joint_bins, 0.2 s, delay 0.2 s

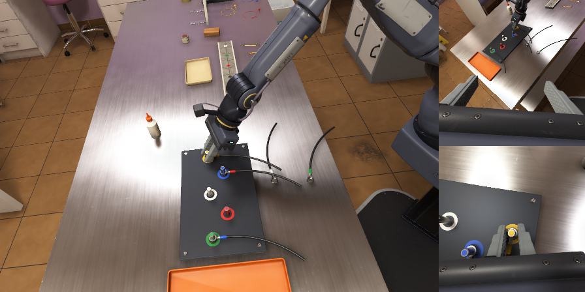R joints 48 39 14 85 140 -15 8, 542 -549 27, 51 -18 -84, -34 -94 -1, 18. L joints -28 4 -9 115 38 40 74, 405 6 308, 28 -75 -60, -93 -6 -36, 110. Torso joints 533. Camera 764 -116 654, -33 -54 -78, -77 63 -11

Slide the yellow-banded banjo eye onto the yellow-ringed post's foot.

128 128 128 128 128 128 128 78 128 128 128 128 128 128 128 255 128
